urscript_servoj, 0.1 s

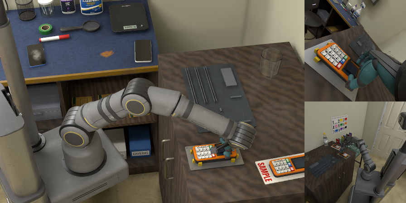R joints 44 42 -3 69 37 87 -121, 442 -254 36, 1 2 -100, 41 91 3, 25, tips 13 13 91, 13 65 92, 5 37 60. Torso joints 491. Base. Camera -300 -1044 1305, 37 61 -70, 85 -53 -1
servoj([0.7660, 0.7365, -0.0576, 1.2050, 0.6521, 1.5173, -2.1113])
rq_move(175)
set_thumb([0.013, 0.013, 0.091])
set_index([0.013, 0.065, 0.092])
set_middle([0.005, 0.037, 0.060])
set_torso([0.491])
set_base([0.000, 0.000, 0.0000])

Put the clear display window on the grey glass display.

servoj([0.7621, 0.7491, -0.0590, 1.1881, 0.6474, 1.5278, -2.0976])
rq_move(182)
set_thumb([0.013, 0.014, 0.091])
set_index([0.014, 0.063, 0.091])
set_middle([0.005, 0.037, 0.059])
set_base([0.000, 0.000, -0.0002])
